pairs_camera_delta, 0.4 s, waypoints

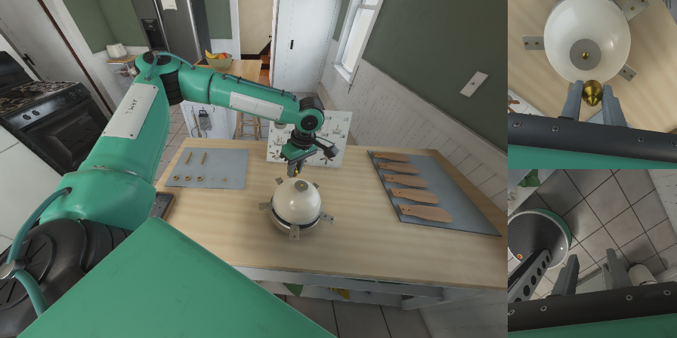R 581 406 126, 1 70 71, 86 36 -37, 38. L 138 9 581, -1 71 71, -85 36 -37, 25. Base. Head 30 45. Camera 677, 0 -71 -71

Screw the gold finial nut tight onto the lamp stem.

R: position x=+0 y=-1 z=+0 rotation rx=-0.3 ry=+0.2 rz=+0.3 | L: position x=+32 y=+16 z=-13 rotation rx=+0.0 ry=-9.4 rz=-10.2 grip=-25 | base forward=+0 left=+0 turn_left=-0.1 | head pan=-0.4 tilt=+0.0
